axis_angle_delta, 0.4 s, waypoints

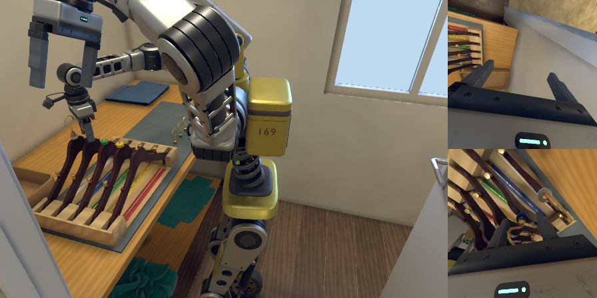R 521 -64 612, 0 0 -100, 70 -72 0, 55. L 302 305 957, 19 35 -92, 12 92 37, 110. Base. Camera -26 798 1166, 8 -83 -56, -99 -10 0

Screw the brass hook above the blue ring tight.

right position: 0.0 0.0 0.0; gripper: 0.1
base: 0.0 0.0 0.0
